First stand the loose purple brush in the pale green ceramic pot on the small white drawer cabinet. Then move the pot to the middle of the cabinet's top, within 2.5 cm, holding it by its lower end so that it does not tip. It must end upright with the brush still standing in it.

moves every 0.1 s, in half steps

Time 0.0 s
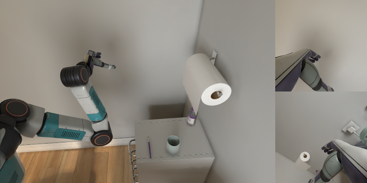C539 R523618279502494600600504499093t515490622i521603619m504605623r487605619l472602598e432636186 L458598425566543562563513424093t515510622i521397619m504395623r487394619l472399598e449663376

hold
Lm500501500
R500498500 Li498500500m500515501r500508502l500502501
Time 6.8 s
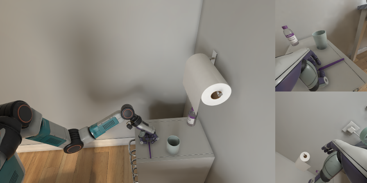C539 R523617279502494600600504499093t515490622i521603619m504605623r487605619l472602598e432636186 L505711391502591459400500495005t517470604i518435605m506464587r491468578l482467570e407689383

hold
L499502501
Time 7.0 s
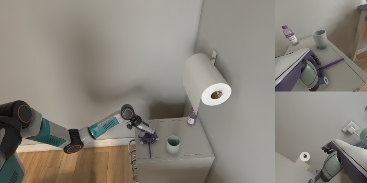C539 R523617279502494600600504499093t515490622i521603619m504605623r487605619l472602598e432636186 L505712391502591459400500495005t517470604i518435605m506464587r491468578l482467570e407689383

hold
hold
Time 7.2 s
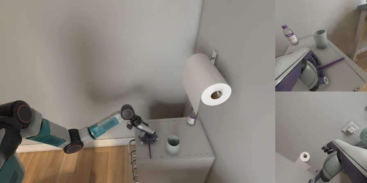C539 R523617279502494600600504499093t515490622i521603619m504605623r487605619l472602598e432636186 L505712391502591459400500495005t517470604i518435605m506464587r491468578l482467570e407689383

L500500500
hold
Li499499500
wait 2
L499500499
L499502499t500497501i500503500
Lt500495500i500504499
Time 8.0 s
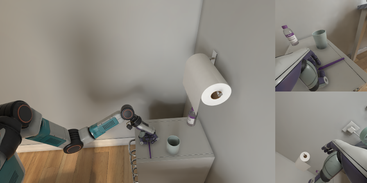C539 R523617279502494600600504499093t515490622i521603619m504605623r487605619l472602598e432636186 L505712391502591459400500495004t517469604i518436605m506464587r491468578l482467570e407689383

hold
Li501505499
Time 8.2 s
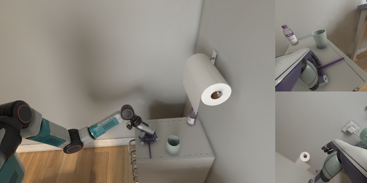C539 R523617279502494600600504499093t515490622i521603619m504605623r487605619l472602598e432636186 L505712391502591459400500495000t518466604i518438604m506464587r491468578l482467570e406689383

hold
Lt500499501i501504500
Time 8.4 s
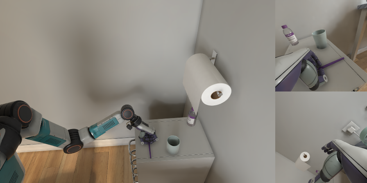C539 R523617279502494600600504499093t515490622i521603619m504605623r487605619l472602598e432636186 L505712391502591459400500495000t518465603i519441604m506464587r491468578l482467570e406689383

Lt500498500i501504499
Li500504499
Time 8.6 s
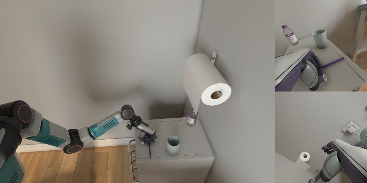C539 R523617279502494600600504499093t515490622i521603619m504605623r487605619l472602598e432636186 L505712391502591459400500495000t518464604i520443603m506464587r491468578l482467570e406689383

Lt500497500i500504499
Lt500496500i500503499
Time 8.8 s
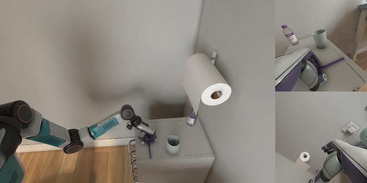C539 R523617279502494600600504499093t515490622i521603619m504605623r487605619l472602598e432636186 L505712391502591459400500495000t518463604i519445603m506464587r491468578l482467570e406689383

L500502500t500499500i500501500
Lt500499499i500502499m500500498r500501498l501500499
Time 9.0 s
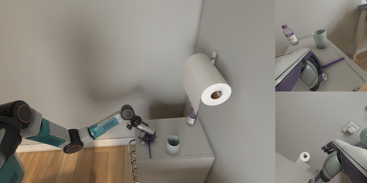C539 R523617279502494600600504499093t515490622i521603619m504605623r487605619l472602598e432636186 L505712391502591459400500495000t518462604i519446603m506464587r491468578l482467570e407689383

L500502500t500498498i501503498m500502496r500501496l501501496
Lm500502496
Lt500496499i501504498m500502496r500501496l501501496
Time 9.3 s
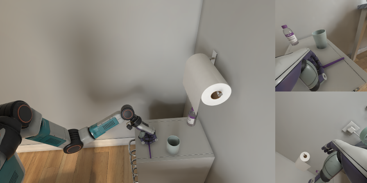C539 R523617279502494600600504499093t515490622i521603619m504605623r487605619l472602598e432636186 L505712391502591459400500495000t518462603i520446603m506466584r491469576l482468567e407689383

L500500500m500502496r500501496l501501496
Lm500502496r500501496
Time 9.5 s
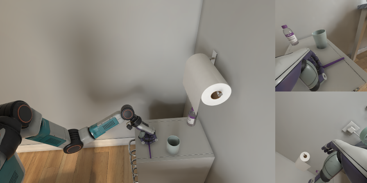C539 R523617279502494600600504499093t515490622i521603619m504605623r487605619l472602598e432636186 L505712391502591459400500495000t518462603i520446603m507466582r491470574l483469565e407689383

Lm500501496r500501496l501500496
Lm500501496r500501496l501500497
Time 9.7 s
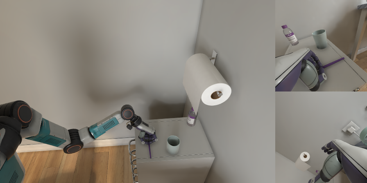C539 R523617279502494600600504499093t515490622i521603619m504605623r487605619l472602598e432636186 L505712391502591459400500495000t518462604i520446603m507468579r492471571l483469562e407689383

L500498500
L500492500m500500497r500501496l501500498
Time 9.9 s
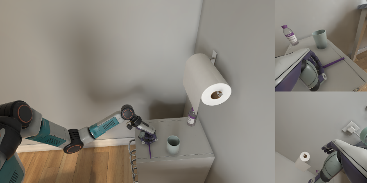C539 R523618279502494600600504499093t515490622i521603619m504605623r487605619l472602598e432636186 L505712391502591459400500495000t518462604i520446603m507468577r492471569l483469561e407689383

L500484500t500497498i500503498m500500497r500500496
L500480500t500498499i500502499m500499498r500500498l501500501
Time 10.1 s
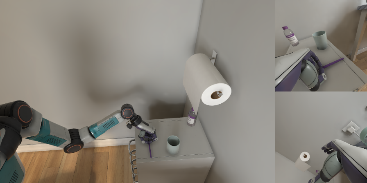C539 R523617279502494600600504499093t515490622i521603619m504605623r487605619l472602598e432636186 L505710391502591459400500495000t518462604i520446603m507468575r492471568l483469559e407689384

L500480500m500499501r500499500l500500503
L499480501r500499501
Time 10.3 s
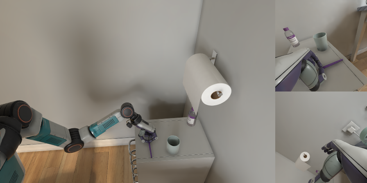C539 R523617279502494600600504499093t515490622i521603619m504605623r487605619l472602598e432636186 L505708391502591459400500495000t518462604i520446603m507467575r492471569l483469561e407689384

L499480501t500498498m500499503l500500503
L500482500
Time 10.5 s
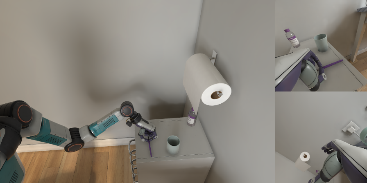C539 R523617279502494600600504499093t515490622i521603619m504605623r487605619l472602598e432636186 L505706391502591459400500495000t518462604i520446603m507467577r492470569l483469562e408689385

L500486500497502500500
hold
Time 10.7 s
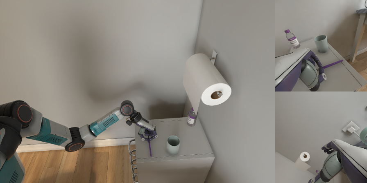C539 R523617279502494600600504499093t515490622i521603619m504605623r487605619l472602598e432636186 L505705391501591458400500496000t518462604i520446603m507466577r492470569l483469562e408688385

L500498500500500500500
hold
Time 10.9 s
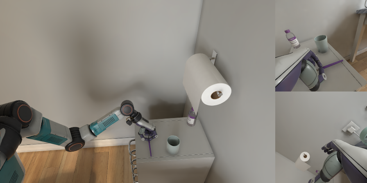C539 R523617279502494600600504499093t515490622i521603619m504605623r487605619l472602598e432636186 L505705391501591458400500496000t518462604i520446603m507466578r492470569l483469562e408688385

hold
L504480498507502498500
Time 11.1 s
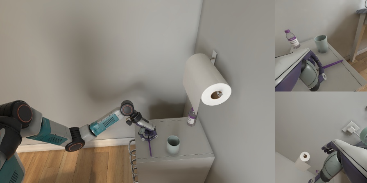C539 R523618280502494600600504499093t515490622i521603619m504605623r487605619l472602598e432636186 L505705391501591459400500496000t518462604i520446603m507466578r492470569l483469562e408688385

L508460497516504498500
L515442495525508499500
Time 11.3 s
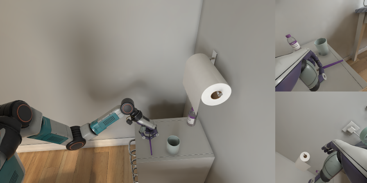C539 R523617279502494600600504499093t515490622i521603619m504605623r487605619l472602598e432636186 L507699391501594466400501498000t518462604i520446603m507466578r492470569l483469562e410687386

L521430495532510498500
L525424494534512496500
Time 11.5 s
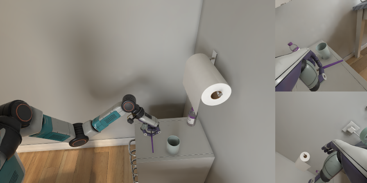C539 R523617279502494600600504499093t515490622i521603619m504605623r487605619l472602598e432636186 L510691391501598479400502503000t518462604i520446603m507466578r492470569l483469562e413685389

L528428493534512496500
L531434493534510496500
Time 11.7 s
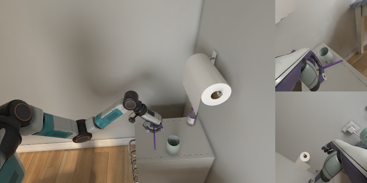C539 R523617279502494600600504499093t515490622i521603619m504605623r487605619l472602598e432636186 L512685390502599489400503506000t518462604i520446603m507466578r492470569l483469562e418681392

L532438492534510496500e551466510
L536444490535512497500
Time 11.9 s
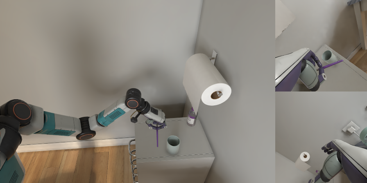C539 R523617280502494600600504499093t515490622i521603619m504605623r487605619l472602598e432636186 L517677390503600505401503512000t518462604i520446603m507466578r492470569l483469562e424677393

L541450492535512497500
L542458493534510496500
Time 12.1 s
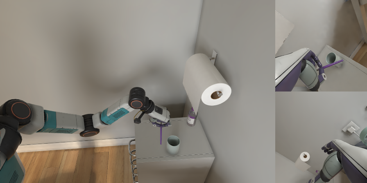C539 R523618280502494600600504499093t515490622i521603619m504605623r487605619l472602598e432636186 L522672390505598519401501517000t518462604i520446603m507466578r492470569l483469562e429673394

L546466491534510496500
L549476491534512496500
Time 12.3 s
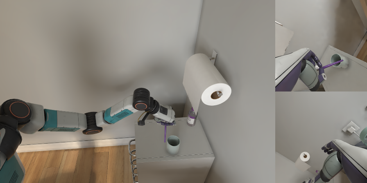C539 R523617279502494600600504499093t515490622i521603619m504605623r487605619l472602598e432636186 L527668389507595532402500521000t518462604i520446603m507466578r492470569l483469562e434669394

L551484493534512496500
L545492496528508496500
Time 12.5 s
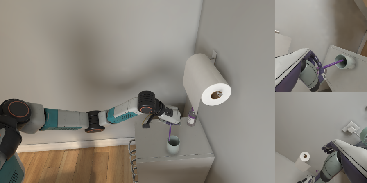C539 R523617279502494600600504499093t515490622i521603619m504605623r487605619l472602598e432636186 L533667389509590543403498525000t518462604i520446603m507466578r492470569l483469562e438666394

L537498496521506498500t500497498
L525502499513506498500
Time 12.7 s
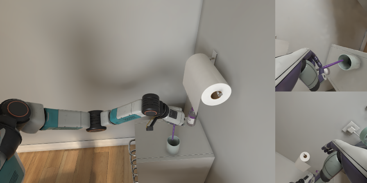C539 R523618279502494600600504499093t515490622i521603619m504605623r487605619l472602598e432636186 L537667389511586549404497526000t518462604i520446603m507466578r492470569l483469562e441664393

L516502501
L507502501501500499500
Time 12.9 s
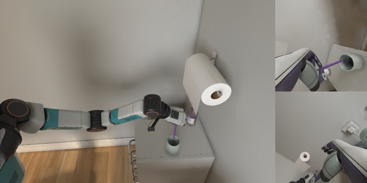C539 R523617279502494600600504499093t515490622i521603619m504605623r487605619l472602598e432636186 L538667389511586550404497527000t518462604i520446603m507466578r492470569l483469562e442663393

Lr499500500l501499502
hold
hold
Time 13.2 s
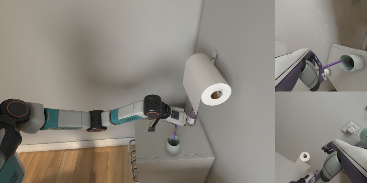C539 R523617279502494600600504499093t515490622i521603619m504605623r487605619l472602598e432636186 L538667389511586550404497527000t518462604i520446603m507466578r492470570l483469563e442663392

L499512504
L500528506
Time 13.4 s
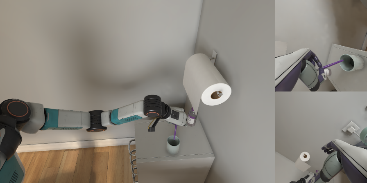C539 R523617279502494600600504499093t515490622i521603619m504605623r487605619l472602598e432636186 L538668389512586550404497527000t518462604i520446603m507466578r491470571l483469563e441664393

L499548501504500498500
L496560493507502498500
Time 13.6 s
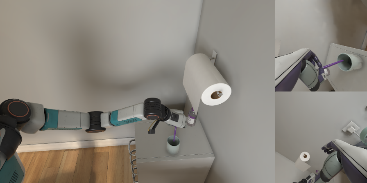C539 R523617280502494600600504499093t515490622i521603619m504605623r487605619l472602598e432636186 L538671390512586551404497527000t518462604i520446603m507466578r491470571l483469563e439666392

L495562490507502498500
L498554490506500497500
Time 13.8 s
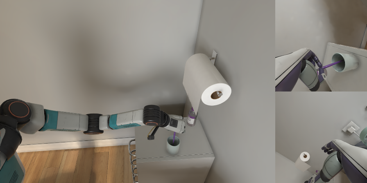C539 R523618279502494600600504499093t515490622i521603619m504605623r487605619l472602598e432636186 L538679389512584553404497528000t518462604i520446603m507466578r491470571l483469563e437669392

L497542492
L497532494503500500500
